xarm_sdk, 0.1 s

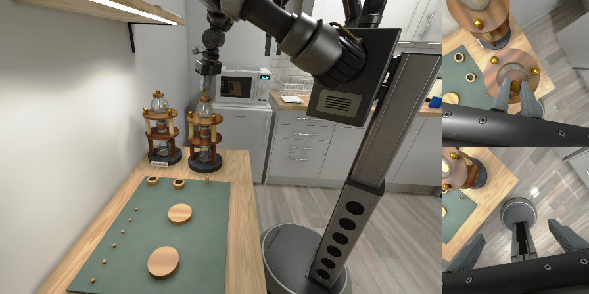R 385 -37 1327, 0 0 -100, 0 -100 0, 110. L 582 210 1174, 29 -5 -96, -18 -98 0, 18. Base. Camera -37 895 1361, 53 -71 -47, -79 -61 3
right.set_servo_cartesian([385.0, -37.5, 1326.5, 180.0, 0.0, 0.0])
right.set_gripper_position(850)
left.set_servo_cartesian([582.3, 210.2, 1174.2, 179.9, -17.0, -10.4])
left.set_gripper_position(136)
base.move(0.0, 0.0, 0.0)

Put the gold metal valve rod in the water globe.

right.set_servo_cartesian([384.8, -37.8, 1326.6, 180.0, 0.0, 0.0])
left.set_servo_cartesian([581.6, 209.7, 1151.0, 179.9, -17.1, -10.5])
left.set_gripper_position(75)
